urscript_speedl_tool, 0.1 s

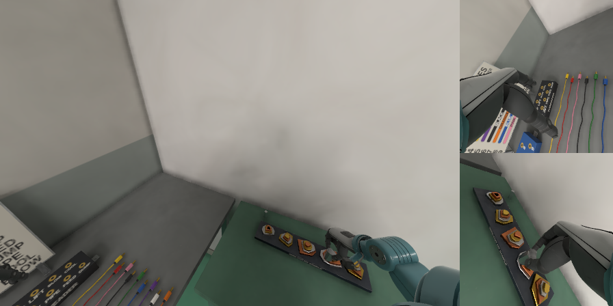R 372 591 307, -1 100 0, -1 0 100, 13, tips 16 27 124, 16 64 125, 6 45 62. L -471 433 113, 0 100 0, 42 0 -91, 96, tips 15 12 123, 21 -106 124, 4 -106 125. Base. Head -25 30. Camera 690, 0 50 87, 100 0 0

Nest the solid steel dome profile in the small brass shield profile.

speedl(in_tool([-0.059, 0.044, 0.003, 0.00, 0.04, 1.15]), a=5) # right
rq_move(255) # right
set_thumb([0.000, 0.000, 0.000]) # right
set_index([0.000, 0.000, 0.000]) # right
set_middle([0.000, 0.000, 0.000]) # right
speedl(in_tool([0.000, 0.000, 0.000, 0.00, 0.00, 0.00]), a=5) # left
rq_move(0) # left
set_thumb([0.000, 0.000, 0.000]) # left
set_index([0.000, 0.000, 0.000]) # left
set_middle([0.000, 0.000, 0.000]) # left
set_base([0.000, 0.000, 0.00])
set_head([0.00, 0.00])
